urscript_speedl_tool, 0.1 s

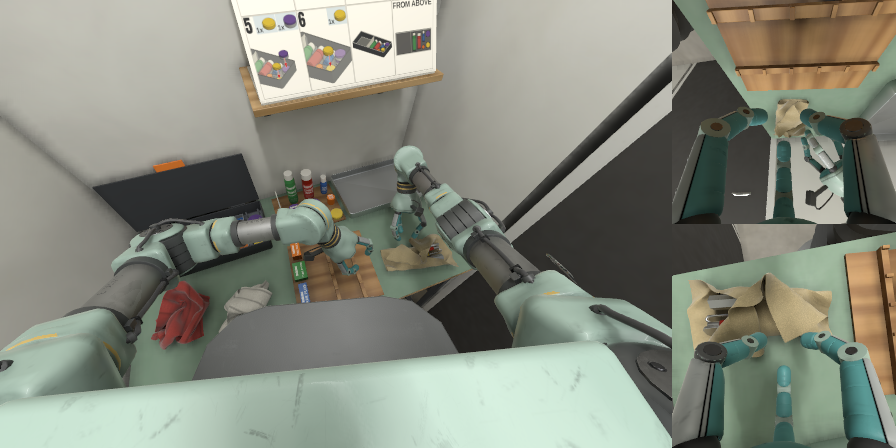R 230 662 421, 8 87 -49, -93 25 28, 45, tips 0 -30 147, 26 15 147, -27 15 147. L 61 597 303, 49 87 11, -61 25 75, 43, tips 0 30 147, 26 -15 147, -26 -15 147. Base. Head -5 55. Camera 1532, 0 82 57, 100 0 0

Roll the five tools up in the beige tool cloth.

speedl(in_tool([0.002, 0.005, 0.032, -0.06, 0.04, 0.11]), a=5) # right
rq_move(175) # right
set_thumb([0.000, 0.000, 0.000]) # right
set_index([0.000, 0.000, 0.000]) # right
set_middle([0.000, 0.000, 0.000]) # right
speedl(in_tool([0.000, 0.000, 0.000, 0.00, 0.00, 0.00]), a=5) # left
rq_move(178) # left
set_thumb([0.000, 0.000, 0.000]) # left
set_index([0.000, 0.000, 0.000]) # left
set_middle([0.000, 0.000, 0.000]) # left
set_base([0.000, 0.000, 0.00])
set_head([0.00, 0.00])
